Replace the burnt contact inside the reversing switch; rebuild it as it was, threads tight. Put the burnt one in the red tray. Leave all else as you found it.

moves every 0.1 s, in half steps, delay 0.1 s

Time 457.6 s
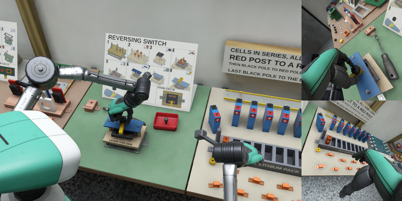C543 R553713396500600499568501573096t515488623i521606624m504606625r487607622l472604602e525704305 L458733470500600500595500469019t516477625i515429626m507456574r490460565l478460558e402663458

L495508467l501501501e507478485
L495512471e504484488
L496516477
L496520485
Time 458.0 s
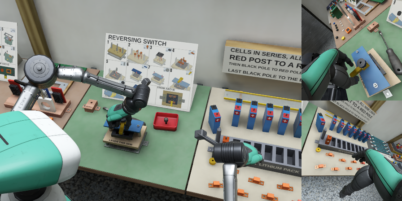C543 R553713396500600499568501573096t515488623i521606624m504606625r487607622l472604602e525704305 L457734464500600500595500469019t516477625i515429626m507456574r490460566l479461559e402660456

hold
L498504498
hold
hold
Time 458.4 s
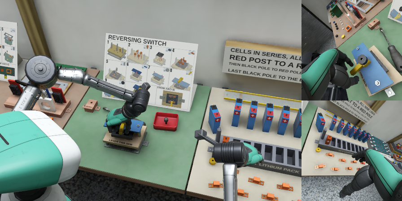C543 R553713396500600499568501573096t515488623i521606624m504606625r487607622l472604602e525704305 L457737461500600500595500469019t516477625i515429626m507456574r490460566l479461560e403661456

Lt499496500i500505500
Lt499494500i500506500
Li500507500
Lt500495500i500507500
